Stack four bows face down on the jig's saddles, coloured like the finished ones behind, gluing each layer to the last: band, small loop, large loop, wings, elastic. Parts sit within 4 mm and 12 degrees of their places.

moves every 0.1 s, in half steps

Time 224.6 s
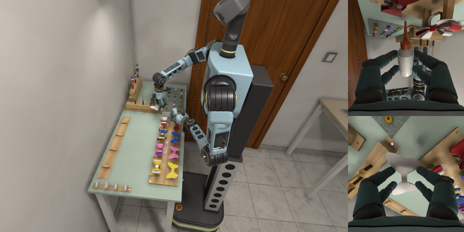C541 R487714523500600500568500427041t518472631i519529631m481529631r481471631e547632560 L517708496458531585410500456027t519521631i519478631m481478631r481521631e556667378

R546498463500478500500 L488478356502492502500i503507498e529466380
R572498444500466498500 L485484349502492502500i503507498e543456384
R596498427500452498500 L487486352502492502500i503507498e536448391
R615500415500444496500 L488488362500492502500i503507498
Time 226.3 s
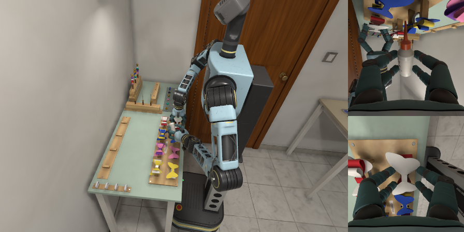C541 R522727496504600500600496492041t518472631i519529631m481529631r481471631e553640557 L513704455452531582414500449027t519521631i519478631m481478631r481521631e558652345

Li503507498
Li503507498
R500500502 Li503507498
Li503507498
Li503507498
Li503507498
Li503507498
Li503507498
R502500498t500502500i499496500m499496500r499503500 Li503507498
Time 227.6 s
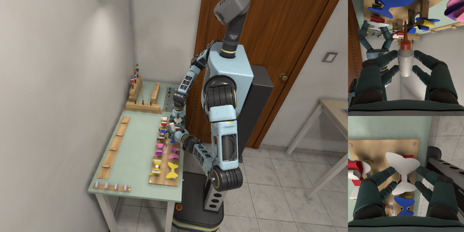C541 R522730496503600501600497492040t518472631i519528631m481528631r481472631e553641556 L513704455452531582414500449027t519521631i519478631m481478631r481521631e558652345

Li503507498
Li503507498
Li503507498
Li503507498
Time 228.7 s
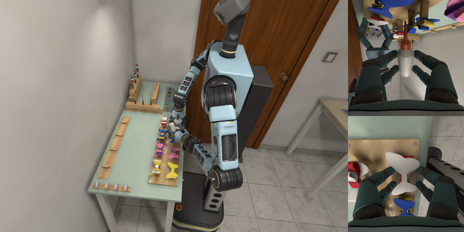C541 R522731496503600501600497492044t518470631i519530631m481530631r481470631e553642555 L513704455452531582414500449027t519521631i519478631m481478631r481521631e558652345

Rr500496500 Li503507498
Rt500497500i500503500m500503500 Li503507498
Li503507498
R500490500 Li503507498
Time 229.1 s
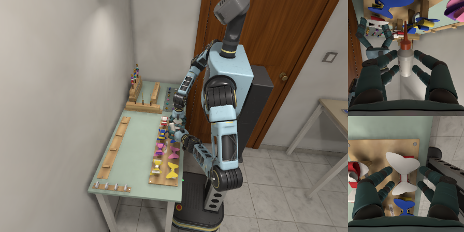C541 R522731496503600501600497492053t518465631i519534631m481534631r481466631e553642555 L513704455452531582414500449027t519521631i519478631m481478631r481521631e558652345

R500476500 Li503507498
R498452500500492500500 Li503507498
R496428498498482500500 L502500502i503507498
R464422500498472502500 L507498509500502500500i503507498
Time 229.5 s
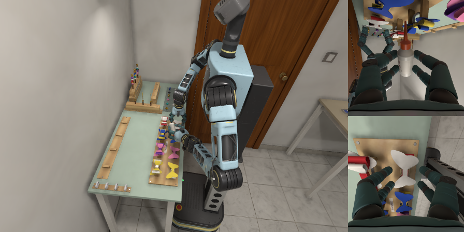C541 R521723496502600501600498497053t518465631i519534631m481534631r481466631e553640557 L513704455452531582414500449027t519521631i519478631m481478631r481521631e558652345

R420432503498464502500e454476505 L515498522500504500500i503507498
R378454506500460502500 L527496545500506500500i503507498
R352472505500460500500 L540496568500510500500i503507498
R341486504500460500500 L553492593500514500500i503507498
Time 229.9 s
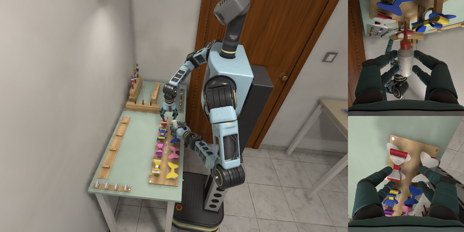C541 R502716496502600501598498519053t518465631i519534631m481534631r481466631e545637556 L517704463455531584412500453027t519521631i519478631m481478631r481521631e562655349

R337492504498460502500 L565490609500516500500i503507498
R337492504498458502500 L572490621502516500500i503507498
R337492504498458504500 L576490624500518500500i503507498
R343494504498460504500 L574492618500518500500i503507498
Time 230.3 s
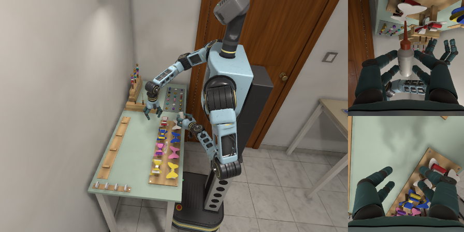C541 R475715497502600500591498542053t518465631i519534631m481534631r481466631e530638548 L528702483462531587408500460027t519521631i519478631m481478631r481521631e564661362

R354494504500464504500 L569492609500518500500i503507498
R378496504500470504500 L558494590500516500500i503507498
R408496502500478504500 L546494567500512500500i503507498
R444496500500486504500 L531496541i503507498
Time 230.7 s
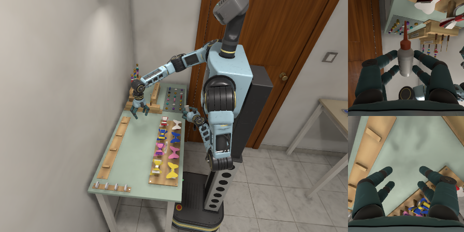C541 R456714498501600500583499556053t518465631i519534631m481534631r481466631e519636537 L537701498469530590405500467027t519521631i519477631m481478631r481521631e561665374

R472498501 L518498520i503507498
Li503507498
Li503507498
R502500498 Li503507498
Li503507498
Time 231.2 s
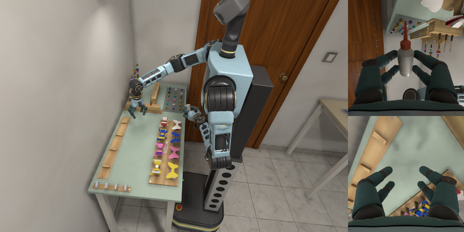C541 R453714498500600500582500558053t518465631i519534631m481534631r481466631e517635534 L538701500470531590405500468027t519521631i519477631m481478631r481521631e560666376

Li503507498
L502500498i503507498
Li503507498
R504498498 Li503507498
Li503507498
Li503507498
Li503507498
Li503507498
Li503507498
Li503507498 B500500501
Li503507498 B500500506
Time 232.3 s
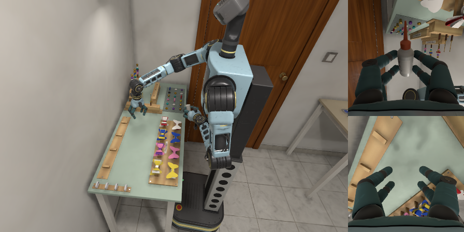C541 R453714498500600500582500558053t518465631i519534631m481534631r481466631e517636534 L538701499470531590405500468027t519521631i519478631m481478631r481521631e560666376

Li503507498 B500500515
Li503507498 B500500526
Li503507498 B500500536
Li503507498 B500500545
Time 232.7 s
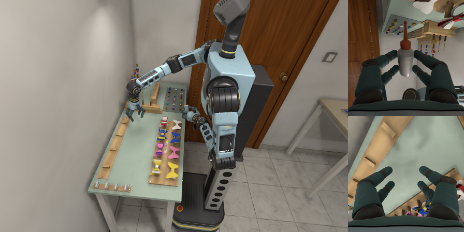C541 R450714490500600500578500563053t518465631i519534631m481534631r481466631e510636530 L534701497464531588408500462027t519521631i519478631m481478631r481521631e565666375

Li503507498 B500500553
Li503507498 B500500561
Li503507498 B500500568
Li503507498 B501500573
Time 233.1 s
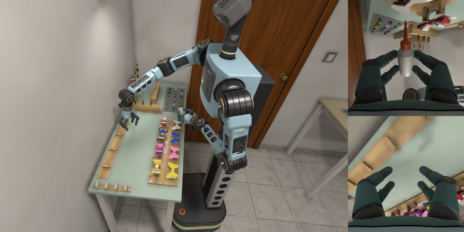C541 R444714467500600500565500576053t518465631i519534631m481534631r481466631e496636517 L526701489449531580416500446027t519521631i519478631m481478631r481521631e577666374

Li503507498 B501500577
Li503507498 B500500580
Li503507498 B500500581
Li503507498 B500500581
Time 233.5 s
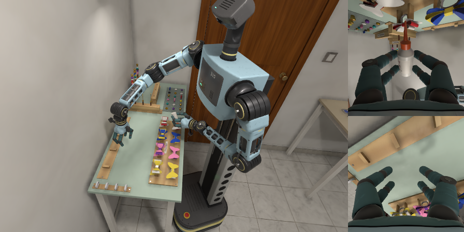C541 R441714436500600500546500589053t518465631i519534631m481534631r481466631e481636497 L516701476432531566431500428027t519521631i519478631m481478631r481521631e592666376

Li503507498 B500500580
Li503507498 B500500578
Li503507498 B500500574
Li503507498 B500500569
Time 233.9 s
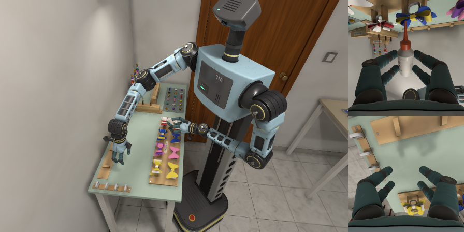C541 R447714405500600500524500597053t518465631i519534631m481534631r481466631e470636474 L510701462418531549449500414027t519521631i519478631m481478631r481521631e607666382

Li503507498 B500499562
Li503507498 B500499554
Li503507498 B500500546
Li503507498 B501500537
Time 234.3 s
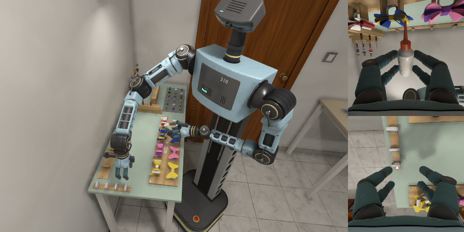C541 R454714385500600500508500600053t518465631i519534631m481534631r481466631e467636456 L507701451411531534464500407027t519521631i519478631m481478631r481521631e617666389

Li503507498 B501500528
R502500500 Li503507498 B500500517
Li503507498 B500500507
Li503507498
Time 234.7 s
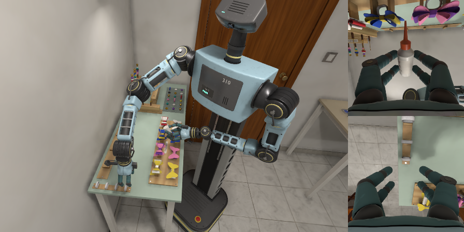C541 R458714377500600500502500600053t518465631i519534631m481534631r481466631e466636450 L507701447409531529469500405027t519521631i519478631m481478631r481521631e619666391

Li503507498
Li503507498
Li503507498
Li503507498
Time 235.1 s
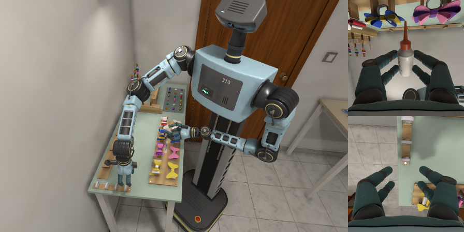C541 R458714378500600500502500600053t518465631i519534631m481534631r481466631e466636450 L507701447409531529469500405027t519521631i519478631m481478631r481521631e619666391

Li503507498
Li503507498
Li503507498
Li503507498
Li503507498
Li503507498
Li503507498
R502502500t500504500i500496500m500496500r500504500 Li503507498
R502516500500504500500i500495499m500495499r500506499 Li503507498
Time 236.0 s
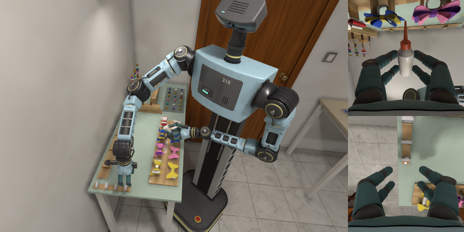C541 R458715378500600500502500600050t518467631i519533631m481533631r481467631e466636450 L507701447409531529469500405027t519521631i519478631m481478631r481521631e619666391

R504534500500508500500i500496500m500497500r500503500 Li503507498
R506562497500514500500t500503500i500495500m500495500r500505500 Li503507498
R506584497500518500500t500501500i500500501m500500501r500499500 Li503507498
R506588497500518500500r500499500 Li503507498
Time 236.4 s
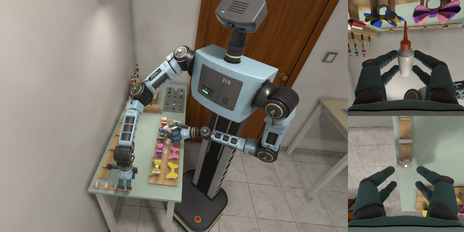C541 R458725377501600500510500600043t518470631i519529631m481530631r481471631e469639447 L507701447409531529469500405027t519521631i519478631m481478631r481521631e619666391

R504580500500514502500 Li503507498
R504562500i500501500 Li503507498
R504544500 Li503507498
R502526500 Li503507498
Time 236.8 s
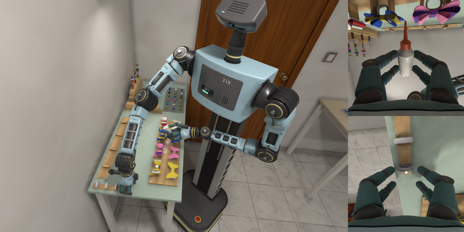C541 R458735377500600500514499599045t518470631i519531631m481530631r481469631e476642441 L507701447409531529469500405027t519521631i519478631m481478631r481521631e619666391

Li503507498
Li503507498
Li503507498
Li503507498
Li503507498
Rt500505500i500495500m500494500r500505500 Li503507498
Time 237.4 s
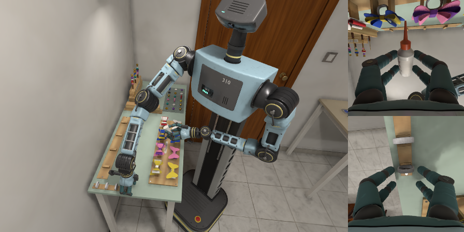C541 R458736377500600500514500599045t518470631i519531631m481530631r481469631e477643440 L507701447409531529469500405027t519521631i519478631m481478631r481521631e619666391

Li503507498
Rt500505500i500495500r500505500 Li503507498
Rt500505500i500494500m500494500r500505500 Li503507498
Rt500506500i500494500m500494500r500505500 Li503507498
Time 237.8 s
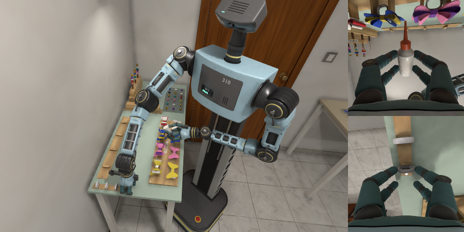C541 R458736377500600500514500599032t518476631i519525631m481524631r481475631e477643440 L507701447409531529469500405027t519521631i519478631m481478631r481521631e619666391

Rt500506500i500494500m500494500r500505500 Li503507498
Rt500500499i500499500m500494500r500505500 Li503507498
Rm500494499r500505500 Li503507498
Ri500499499m500494499r500505500 Li503507498
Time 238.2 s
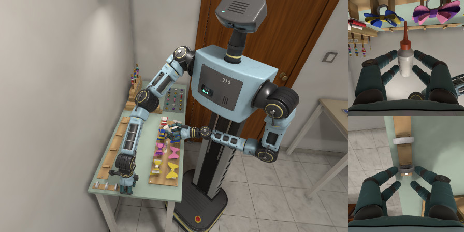C541 R458736377500600500514500599032t518477631i519524632m481517631r481481631e477643440 L507701447409531529469500405027t519521631i519478631m481478631r481521631e619666391

Rm500494500r500505500 Li503507498
Rt500499500r500505500 Li503507498
Rm500496500r500505500 Li503507498
Rm500495500r500505500 Li503507498
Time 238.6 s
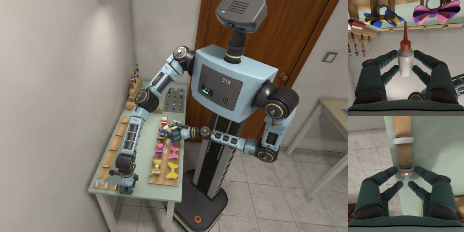C541 R458736377500600500514500599032t518475631i519524631m481511631r481487631e477643440 L507701447409531529469500405027t519521631i519478631m481478631r481521631e619666391

Rm500495500r500505500 Li503507498
Rm500495500r500505500 Li503507498
Rm500495500r500505500 Li503507498
Rr500505500 Li503507498
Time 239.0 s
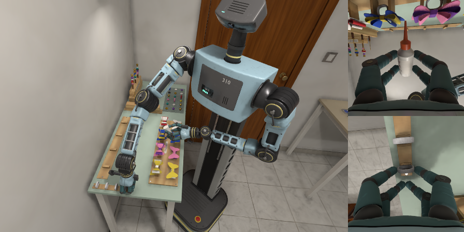C541 R458736377500600500514500599032t518475631i519524631m481506631r481492631e477643440 L507701447409531529469500405027t519521631i519478631m481478631r481521631e619666391

Ri500498499m500499499r500501499 Li503507498
Rt500503500i500494499m500495498r500505498 Li503507498
Li503507498
R502490502m500495498 Li503507498
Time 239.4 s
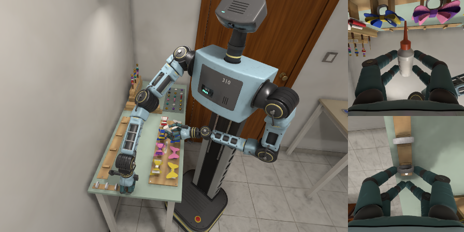C541 R458736377500600500514500599030t518476631i519522631m481505631r481493631e477643440 L507701447409531529469500405027t519521631i519478631m481478631r481521631e619666391

R502474502t500504499i500495499m500495498 Li503507498
R502458502r500505498 Li503507498
R500446502 Li503507498
R502434502 Li503507498
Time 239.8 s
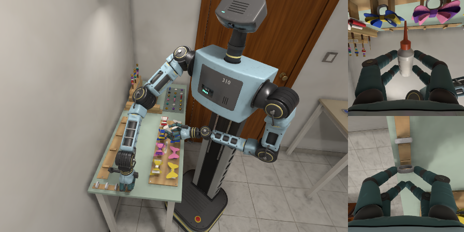C541 R458730377499600500514500599030t518476631i519522631m481505631r481493631e474641443 L507701447409531529469500405027t519521631i519478631m481478631r481521631e619666391

R502418500 Li503507498
R502414502 Li503507498
R502420500 Li503507498
R502440502 Li503507498
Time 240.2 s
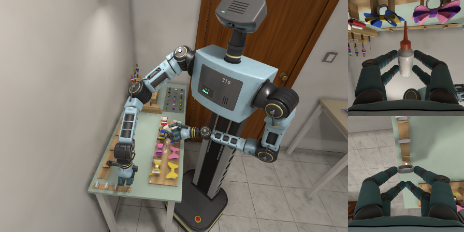C541 R458717377499600500514500599030t518476631i519522631m481505631r481493631e468637449 L507701447409531529469500405027t519521631i519478631m481478631r481521631e619666391

Li503507498
Li503507498
Li503507498
R502498500 Li503507498
Li503507498
Li503507498 B500500499
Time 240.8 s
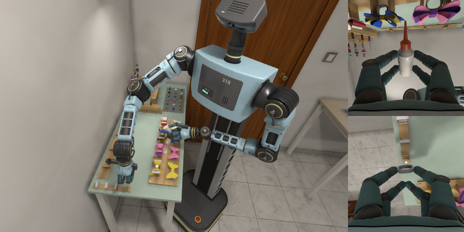C541 R458714377500600500514500599030t518476631i519522631m481505631r481493631e466636449 L507701447409531529469500405027t519521631i519478631m481478631r481521631e619666391

Li503507498 B500500491
Li503507498 B500500475
Li503507498 B499500457
Li503507498 B499499444
